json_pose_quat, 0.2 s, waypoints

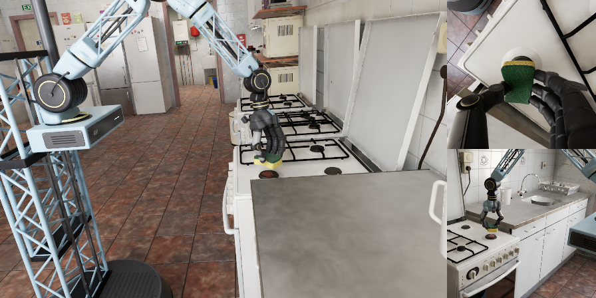R 785 31 32, 10 -9 -99, 69 73 0, 42, tips 0 -35 177, 30 31 178, 0 30 178, -30 29 178. Camera 689 -1080 467, -6 94 -34, 100 4 -8
{"arm": {"position": [0.785, 0.031, 0.032], "rotation": [0.066, 0.369, 0.927, -0.025], "gripper": 0.042, "thumb": [0.000, -0.035, 0.177], "index": [0.030, 0.031, 0.178], "middle": [0.000, 0.030, 0.178], "ring": [-0.030, 0.029, 0.178]}}

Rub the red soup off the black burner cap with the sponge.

{"arm": {"position": [0.784, 0.032, -0.001], "rotation": [0.063, 0.369, 0.927, -0.024], "gripper": 0.027, "thumb": [0.000, -0.031, 0.176], "index": [0.030, 0.028, 0.178], "middle": [0.000, 0.027, 0.178], "ring": [-0.030, 0.027, 0.178]}}
